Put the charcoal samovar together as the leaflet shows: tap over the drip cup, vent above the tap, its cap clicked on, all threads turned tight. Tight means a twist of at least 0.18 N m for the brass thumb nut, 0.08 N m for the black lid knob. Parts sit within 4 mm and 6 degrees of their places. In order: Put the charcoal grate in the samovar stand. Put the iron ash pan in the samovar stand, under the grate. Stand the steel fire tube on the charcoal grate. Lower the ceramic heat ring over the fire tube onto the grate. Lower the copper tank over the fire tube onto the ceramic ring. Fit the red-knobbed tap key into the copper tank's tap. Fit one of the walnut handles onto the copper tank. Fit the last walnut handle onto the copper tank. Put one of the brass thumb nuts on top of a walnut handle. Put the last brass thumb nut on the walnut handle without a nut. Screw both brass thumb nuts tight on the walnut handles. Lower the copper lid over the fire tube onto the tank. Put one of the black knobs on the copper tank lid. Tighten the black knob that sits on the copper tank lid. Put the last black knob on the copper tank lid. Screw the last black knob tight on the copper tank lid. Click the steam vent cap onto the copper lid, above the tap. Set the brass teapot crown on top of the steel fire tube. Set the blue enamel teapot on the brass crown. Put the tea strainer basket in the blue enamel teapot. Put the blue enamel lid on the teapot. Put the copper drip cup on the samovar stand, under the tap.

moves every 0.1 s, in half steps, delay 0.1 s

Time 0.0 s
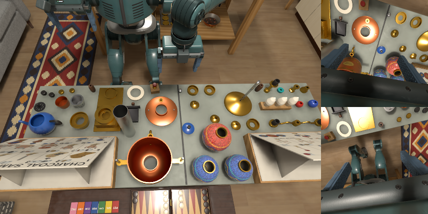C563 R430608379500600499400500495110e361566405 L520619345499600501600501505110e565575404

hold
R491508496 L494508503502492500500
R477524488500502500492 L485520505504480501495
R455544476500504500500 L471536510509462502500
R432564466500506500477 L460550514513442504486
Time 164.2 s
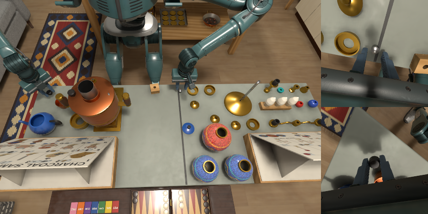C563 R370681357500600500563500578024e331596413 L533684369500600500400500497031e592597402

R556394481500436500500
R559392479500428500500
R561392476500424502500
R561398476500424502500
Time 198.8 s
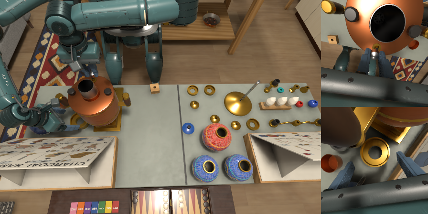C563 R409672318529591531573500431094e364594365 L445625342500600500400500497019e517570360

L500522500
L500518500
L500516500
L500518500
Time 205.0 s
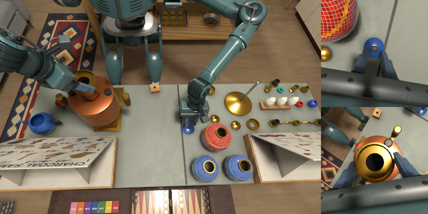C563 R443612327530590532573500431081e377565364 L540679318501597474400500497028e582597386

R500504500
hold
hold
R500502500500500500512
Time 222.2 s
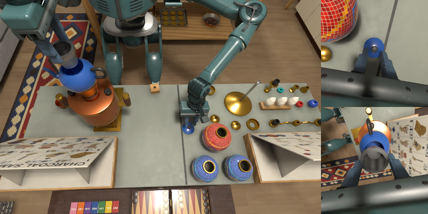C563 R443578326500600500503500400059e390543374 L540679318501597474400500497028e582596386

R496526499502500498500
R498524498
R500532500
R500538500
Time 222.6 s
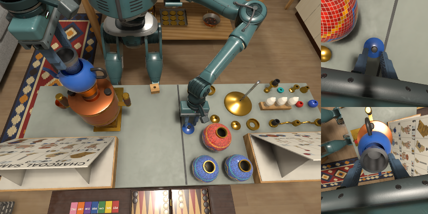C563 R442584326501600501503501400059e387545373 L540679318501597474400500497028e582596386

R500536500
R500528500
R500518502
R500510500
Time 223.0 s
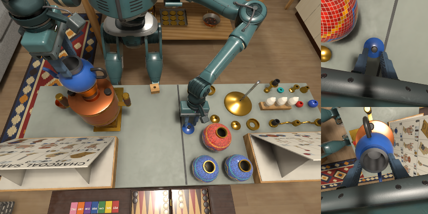C563 R443592326501600501503501400059e384547372 L540679318501597474400500497028e582597386

hold
hold
R500502500500500500512 L500516498
L499530494
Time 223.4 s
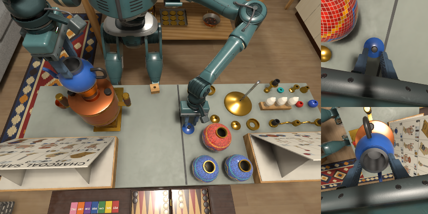C563 R443592326501600500503500400060e384548372 L540680318501597474400500497028e582596386

L499532494
R500498500 L499526494
R500484500 L501518496
R496470501500498500500 L502508498500500500472
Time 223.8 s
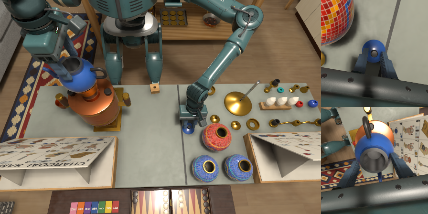C563 R442592326501600501503501400071e384548372 L540686317501597474400500497028e580599384

R477472496500488500500
R451484491500474500500
R420500487499456504500
R396516487498440509500
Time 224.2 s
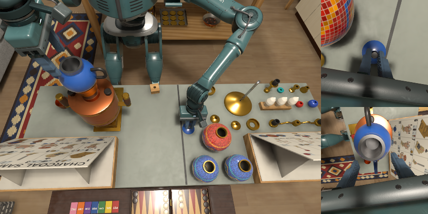C563 R435587324501600501517500401071e382548373 L540687317501597474400500497014e580600384

R391536494494432511500
R398550501492430512500e422532529 L498496498
R412560507490428512500e423534535 L498478500
R425566512488428512500 L496454501
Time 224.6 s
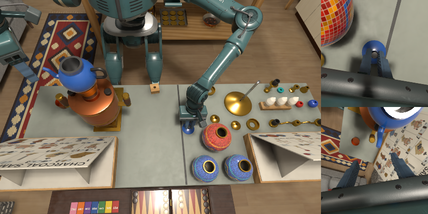C563 R412596324494600494564500423071e365554377 L540686317501597474400500497014e580600384

R436574514488428510500 L480426502e505466503
R444576517485428509500 L460404505e500458498
R452578517485428505500 L446394506e492454491
R459580520484428503500 L438392508e483454483
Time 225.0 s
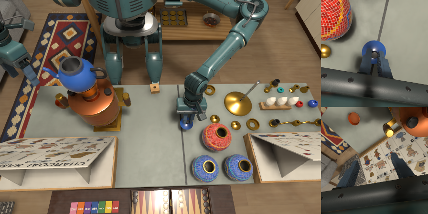C563 R398613327493598480595500468071e349565387 L534668317501597474400500497014e581593385

R465582521482428501500 L432394507
R470584522484428499500 L430396507
R473584521483428495500 L430398505
R476586523482428493500 L430400505
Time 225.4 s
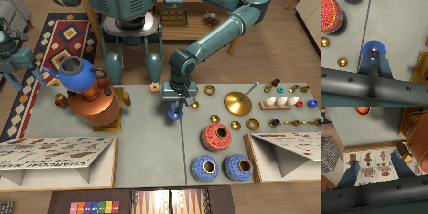C563 R391631332508594467597500523071e336580401 L519645319501597474400500497014e577583381

R477590527484428491500 L428400506
R477592531486428490500 L427400504e448444475
R477594531486432488500 L429404503
R480594532488434488500 L431406503
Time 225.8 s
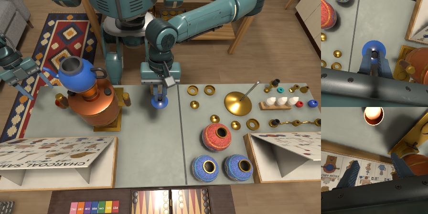C563 R386652338532589468571500570071e330593418 L503622320501597474400500497014e567572375

R480594532490438488500 L430406505
R480592532493444487500 L428404506
R483574528494456491500 L422404507
R489550516495472495500 L418406509
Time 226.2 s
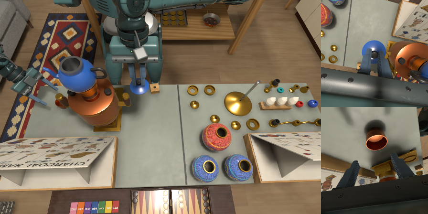C563 R381672346552583482534499594071e329595420 L487601321501597474400500497014e553562371

R494528509498484498500 L413414514
R497514507500492500500 L404424518
L395446518
R500502500 L394470518
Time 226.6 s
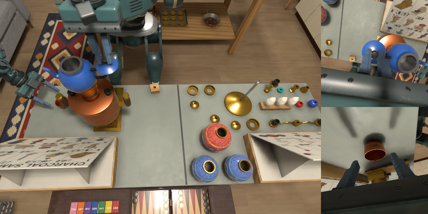C563 R380678348555582487523500597071e330596417 L467583324501597475400500497014e533552370

L413490512498498500500
R500500500 L438502508
L464504503
L482502499
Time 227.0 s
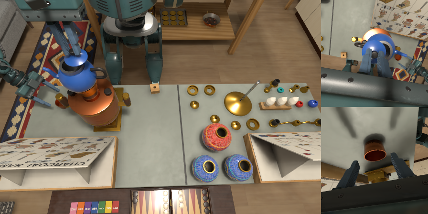C563 R380678348555582487523500597071e330596417 L450581327501597474400500497014e515549371

L492502500
hold
hold
hold
L487508498
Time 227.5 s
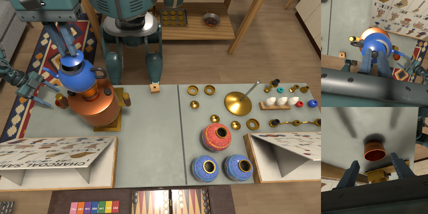C563 R380678348555582487523500597071e330596417 L448581326501597474400500497014e512549371

L477518496
L483524497500500498500
L494522499
L500516500
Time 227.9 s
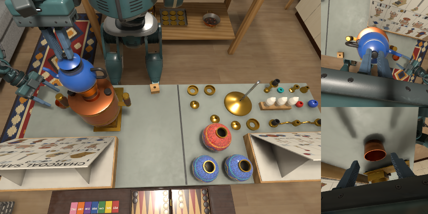C563 R380678348555582487523500597071e330596417 L445585326501597474400501496014e510551370

L500510500
L500504500
hold
hold
R512518498 L500502500500500500512
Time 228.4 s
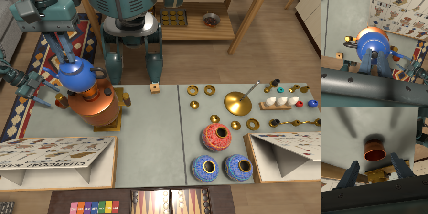C563 R380678348555582487523500597071e330596417 L445587326501596474400500497014e510552370

R524536496
R528542495
R523536494 L500498500
R518524497 L499482506
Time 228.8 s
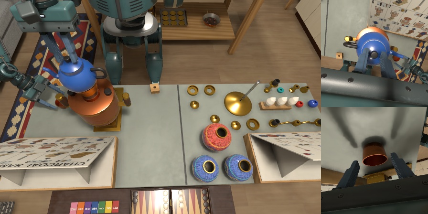C563 R384684347555582487523500597071e331597412 L445587326501596474400500497026e510552370

R510512498500500500460 L502466510
R502504500500500500460 L518464509502500500500
R500502500500500500460 L540472507504500499504
R500500500500500500460 L575488500506500501500
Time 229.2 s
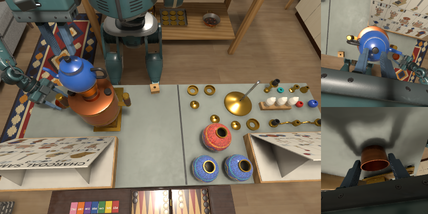C563 R387688346556582487523500597056e332598408 L446581327501597474400500497026e511549371

R500500500500500500490 L603502497510500500505
R500500500500500500490 L617518492514500501500e601512497
R500496500500500500490 L616528490514500501504
R500484500 L616536490514500499500
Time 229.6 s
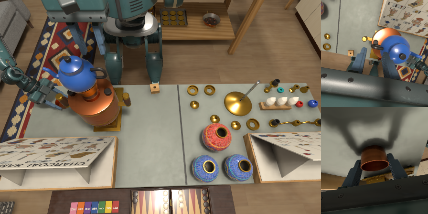C563 R387688346556582487523500597055e332598408 L467581327501598481400500497034e529550370

R506470501 L614540489516500499500
R532468508 L614544487516500499500
R560472517 L612544487514500499500
R586474524 L606542488512500500500
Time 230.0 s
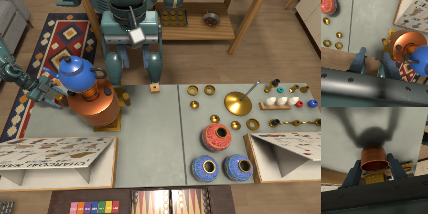C563 R389683347555582487523500597055e331597411 L492590325500600492400500497038e549558371

R606478531 L596538490510500500500
R614486533502498498500 L570528493
R614492533 L546518493502500500500
R608498533 L524510496
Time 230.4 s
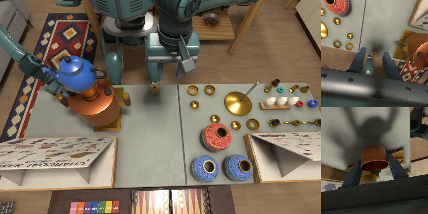C563 R411678353556582487523500597055e333596404 L512599322500600499400500497038e562565375

R599502530 L512504498
R575504522
R548502515
R526500509
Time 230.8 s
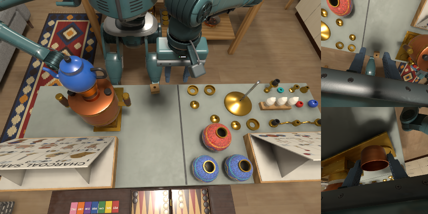C563 R433678358556582487522500597055e340598390 L516600322500600500400500497038e564566375

R513500504
L500500500
R502500500
hold
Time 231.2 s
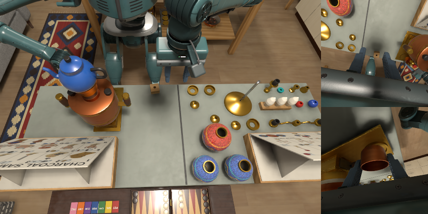C563 R437678360556582487523500597055e342600387 L516600322500600500400500497038e564566375

hold
R518504501
R537510501
R531520500
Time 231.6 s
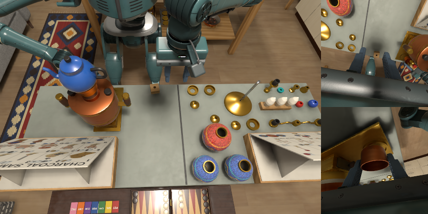C563 R440679360556582487523500597055e343601386 L516600322500600500400500497038e564566375

R516526501
R506520501
R502512500
R500506500
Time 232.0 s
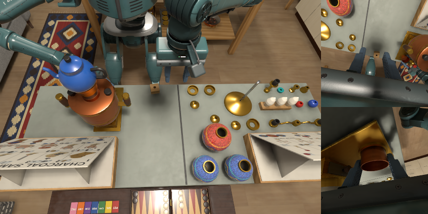C563 R443684360556582487523500597055e347605382 L516600322500600500400500497038e564566375

hold
hold
R498502500500500502513
hold
hold
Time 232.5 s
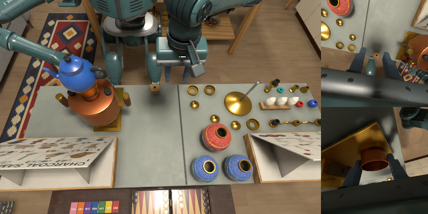C563 R443684360556582486523501597055e347606382 L516600322500600500400500497038e564566375

hold
hold
hold
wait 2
R496490501
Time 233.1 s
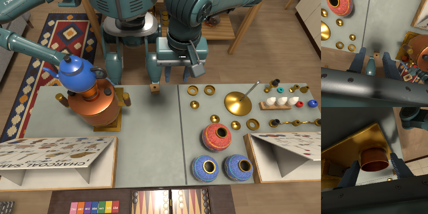C563 R443684360556582487523500597068e347606381 L516600322500600500400500497038e564566375

R485476505
R472466505
R467458506
R450464503
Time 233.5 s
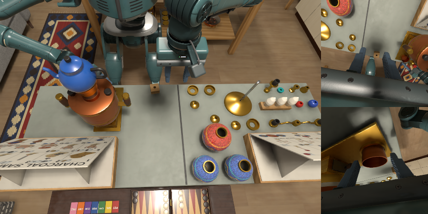C563 R440680361556582487523500597068e344602385 L516600322500600500400500497038e564566375

R425482500e456470571
R406496497e456484590
R393502496e457496606
R389504496500500500500
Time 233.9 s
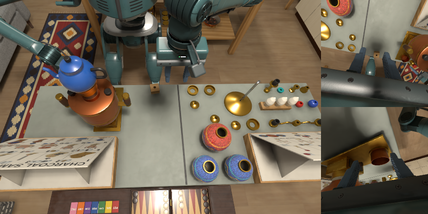C563 R424675361556582487523500597068e335597401 L516600322500600500400500497038e564566375

R397504495
R420506495
R447504498498500500500
R469502500
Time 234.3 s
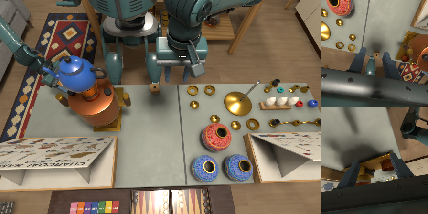C563 R402676361556582487523500597068e330597419 L516600322500600500400500497038e564566375

R484500499500500500500
hold
R498502498
hold
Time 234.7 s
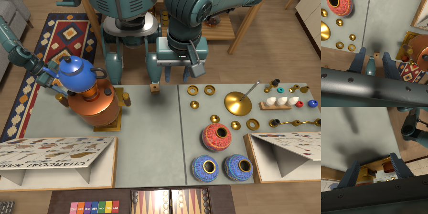C563 R397676361556582486523500597068e329596423 L516600322500600500400500497038e564566375

R500500500
hold
hold
hold
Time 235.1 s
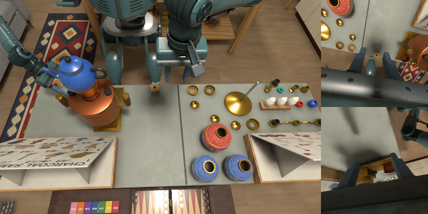C563 R397676360556582487523500597068e329596423 L516600322500600500400500497038e564566375

hold
hold
hold
hold
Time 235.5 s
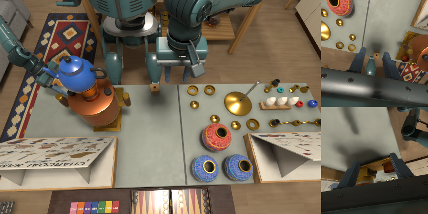C563 R397676360556582486523500597068e329596423 L516600322500600500400500497038e564566375

done
